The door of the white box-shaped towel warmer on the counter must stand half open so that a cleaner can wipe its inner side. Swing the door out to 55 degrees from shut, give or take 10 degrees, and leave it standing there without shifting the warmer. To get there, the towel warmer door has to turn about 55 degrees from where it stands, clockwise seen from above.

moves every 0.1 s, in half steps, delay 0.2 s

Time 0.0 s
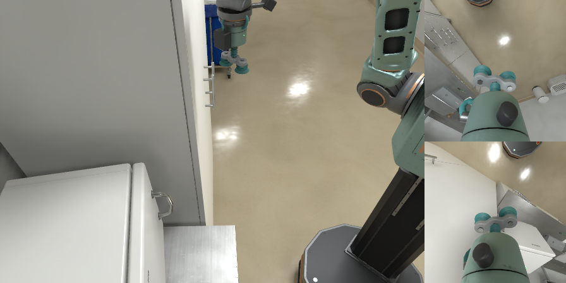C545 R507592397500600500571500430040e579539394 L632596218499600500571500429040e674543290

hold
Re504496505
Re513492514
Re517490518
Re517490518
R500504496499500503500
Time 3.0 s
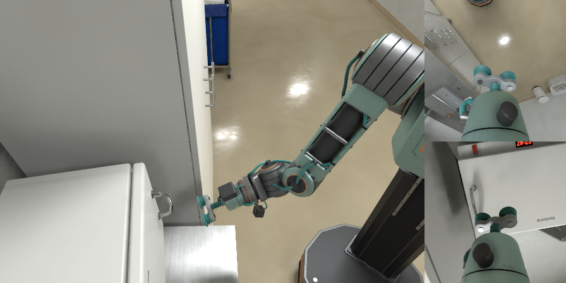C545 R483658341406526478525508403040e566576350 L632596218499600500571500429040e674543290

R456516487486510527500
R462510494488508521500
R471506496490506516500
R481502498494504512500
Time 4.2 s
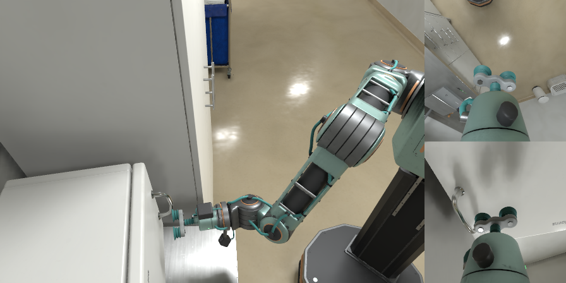C545 R464661336401500485515500401040e555601347 L632596218499600500571500429040e674543290

R477498498
R491498500500500500500
hold
hold
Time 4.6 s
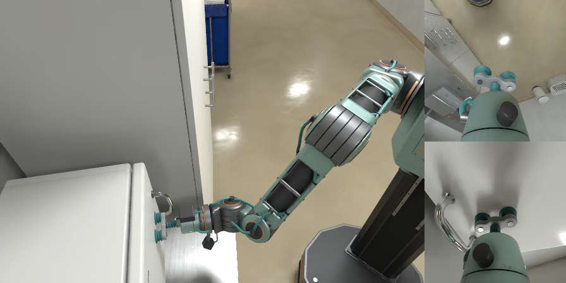C545 R458662335401500485515500401000e553603348 L633596218499600500571500429040e674543290

hold
hold
R503498501500504500500
R514498502500508500500
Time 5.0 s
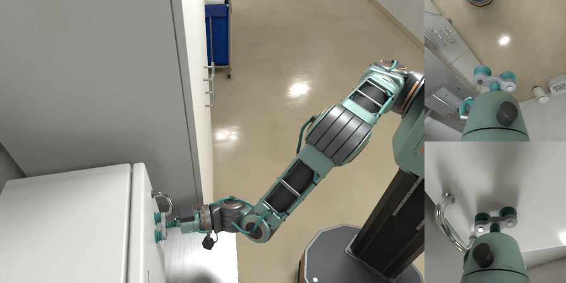C545 R458662335401500485515500401000e553602348 L632596218499600500571500429040e674543290

R536498505500516500500
R562498506500524500500
R584498505500532500500
R589498500500532500500
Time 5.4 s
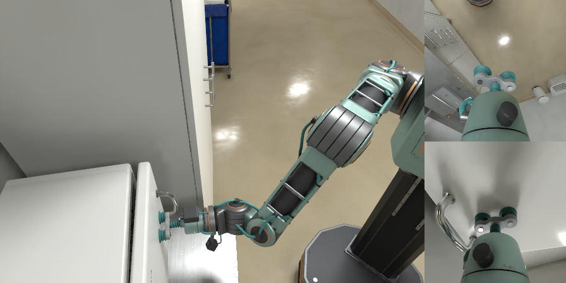C545 R464662336400500495505500400000e556602346 L631596218500600500571500429040e674543290

R578498496500528500500
R563498492500522500500
R544498495500516500500
R527498496500510500500
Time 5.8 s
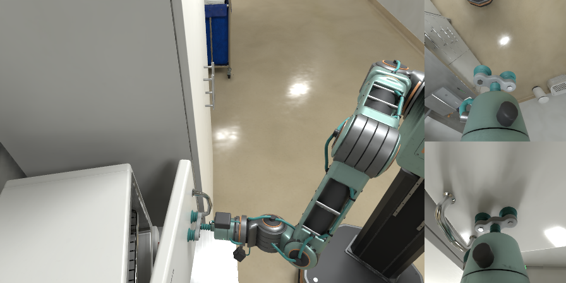C545 R482661336401500517483500401000e564603341 L633596217499600500571501429040e673543291

R511498499500504500500
R498498501
hold
hold
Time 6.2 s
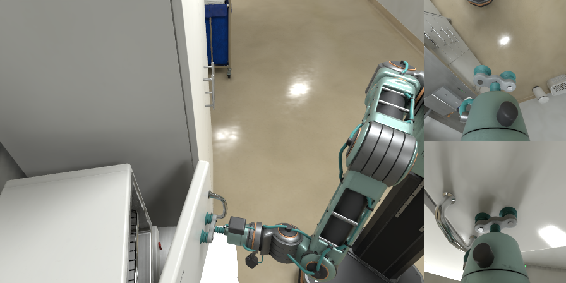C545 R487661335403500523477500403000e564604340 L633596217499600500571501429040e672542293

R505498497500498500530
R522500494
R531500490
R534496488
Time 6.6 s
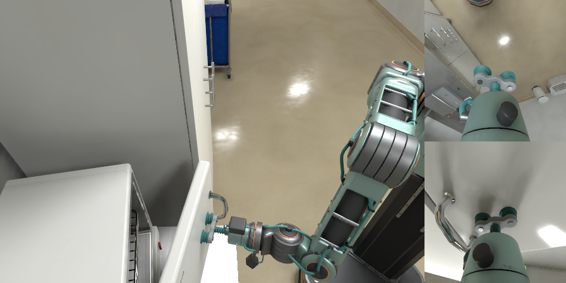C545 R489661334403500523477500403000e565603340 L632596218500600500571500429040e672542294

R537482489499498494500
R544458481498498487500
R548432471497500479500 L533512471
R539416470495502471500 L530510475
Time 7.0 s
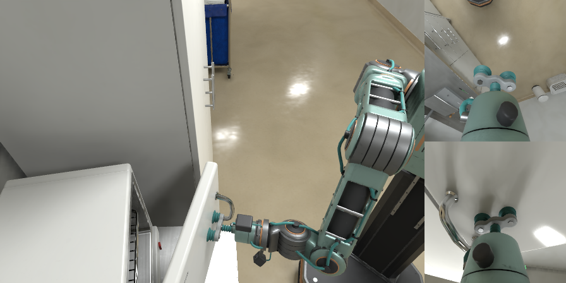C545 R493659335403506522478499402040e572595338 L628595221501600499570499429040e673543291

R515412489493500466500 L509500496
R490416507491500462500
R482418513490502460500 L481490520
R486416507491502462500 L489496510
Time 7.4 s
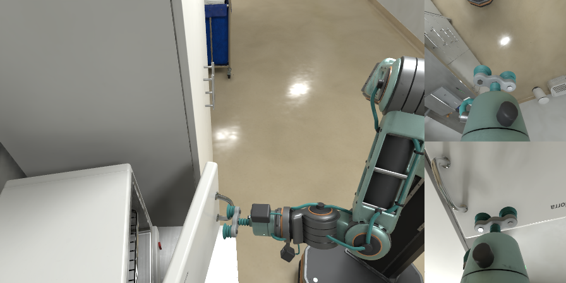C545 R499638330408533521478500402040e574569351 L632596218499600500571501429040e674543290

R485414496492500464500
R475420490492500464500
R447444501492500464500 L506502495
R419472516492500464500
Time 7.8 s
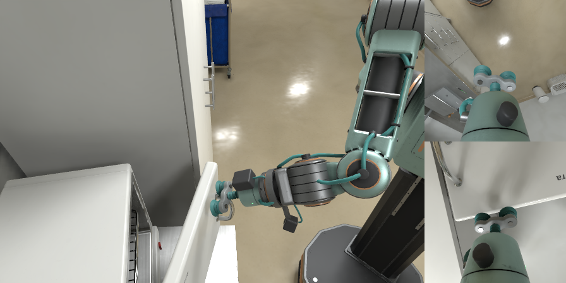C545 R495622330419555519478500403040e572553369 L633597218499600500571501429040e674543290

R405492523492500464500
R407502519492500464500 L493498503
R422516513493500466500
R440530508493500470500
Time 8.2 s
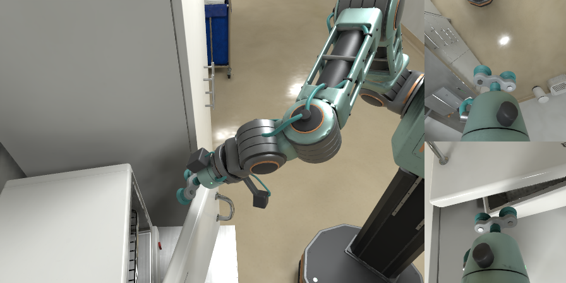C545 R477619334438577514478500403040e560557376 L631596219500600500570500429040e674543290

R462550505493500477500 L505500497
R484562503497500484500
R512558501498500492500
R540546496
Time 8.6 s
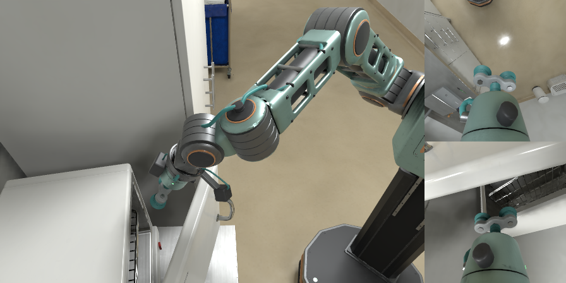C545 R468628334453588511478500403040e549567375 L632596218499600500571500429040e674543290

R566524489
R579504485
R581498484
R580500482
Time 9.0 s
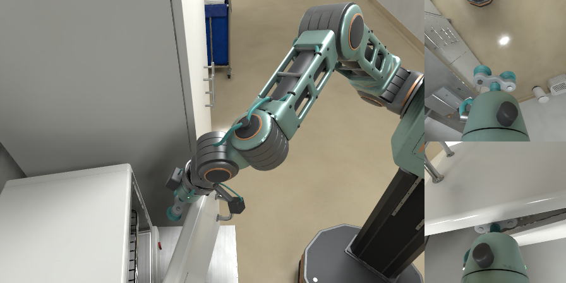C545 R480635333454588511478500403040e552563378 L632596218500600500571500429040e674543290

R577500479
R575500476
R571500473499500498500
R565498474
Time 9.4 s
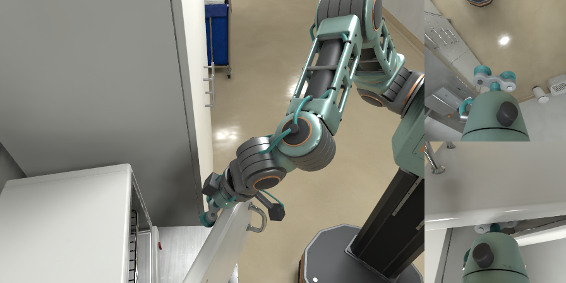C545 R497635328454588511478500403040e558557378 L632596218500600500571500429040e674543290

R554500474 L502500499
R544500475
R534500479
R528500485
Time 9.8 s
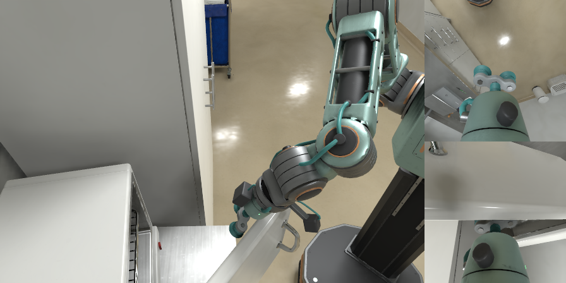C545 R509635323454588510478500403040e562555376 L632596218499600500571500429040e674543290

R518500491
R511500495
R505500497
hold
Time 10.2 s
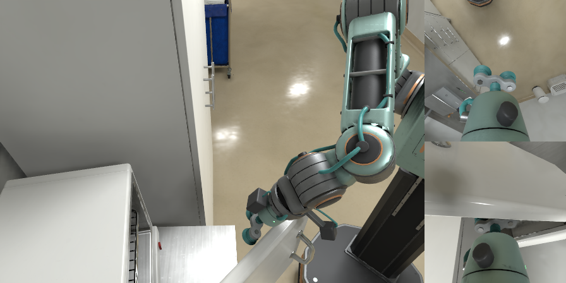C545 R513635320454588511478500403040e565555374 L632596218499600500571500429040e674543290

hold
R495480504
R494456510
R498428519
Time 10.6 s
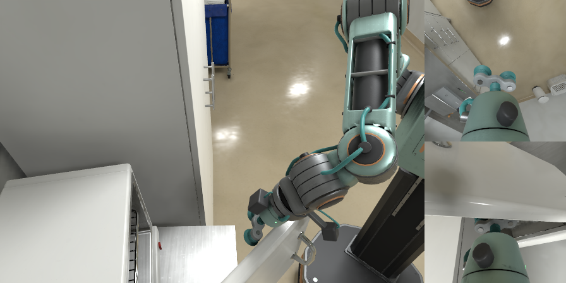C545 R513633320454588511478500403040e565554374 L632596218500600500571500429040e674543290

R506408526
R515398528
R524402526
R527422520
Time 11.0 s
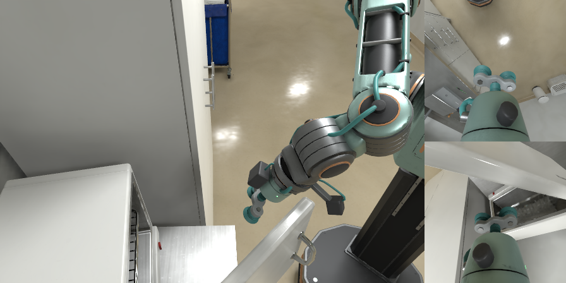C545 R514615325454588510478500403040e572547381 L632596218500600500571500429040e674543290

R523444516
R512470507
hold
hold
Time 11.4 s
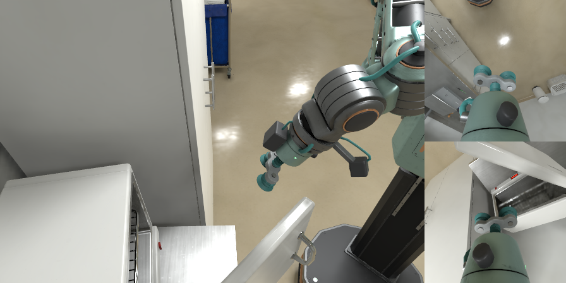C545 R519602329454588510478500403040e579542385 L632596218499600500571500429040e674543290

hold
R501500502
hold
hold
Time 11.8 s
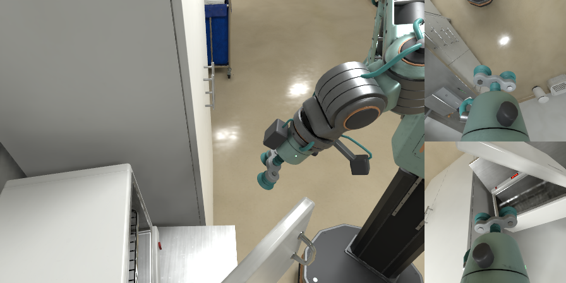C545 R519602329454588511478500403040e579542385 L632596218500600500571500429040e674543290

hold
hold
hold
hold
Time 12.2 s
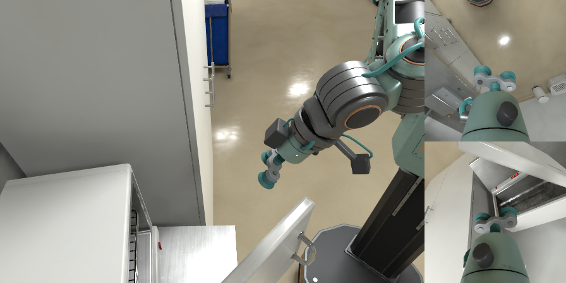C545 R519602329454588511478500403040e579542385 L632596218499600500571500429040e674543290

hold
hold
hold
hold
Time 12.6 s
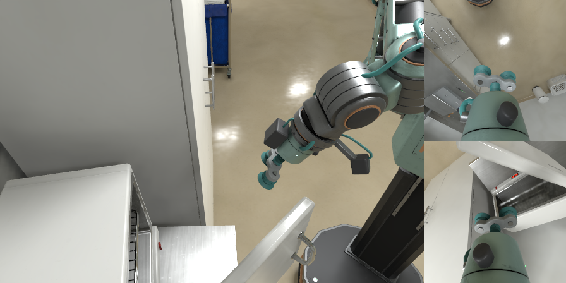C545 R519602329454588511478500403040e579542385 L632596218499600500571500429040e674543290

done
